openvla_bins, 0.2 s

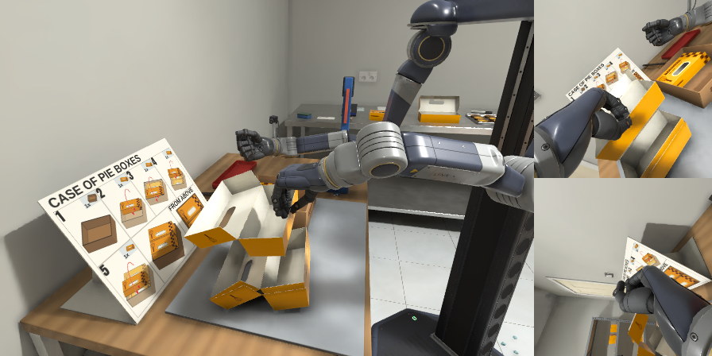R -68 -120 912, -15 -12 -98, -97 23 12, 0, tips 35 65 102, 20 42 64, 6 40 64, -10 37 59, -22 37 55. L 49 63 649, -21 80 57, 79 48 -38, 0, tips 21 -44 123, 24 -56 125, 8 -50 125, -12 -45 120, -28 -51 109. Base. Camera 514, -2 -92 -39

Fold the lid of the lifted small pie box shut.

128 128 128 128 128 128 0 128 128 128 128 128 128 128 128 128 128 128 128 128 128 128 128 128 128 128 128 128 0 128 128 128 128 128 128 128 128 128 128 128 128 128 128 128 128 128 128
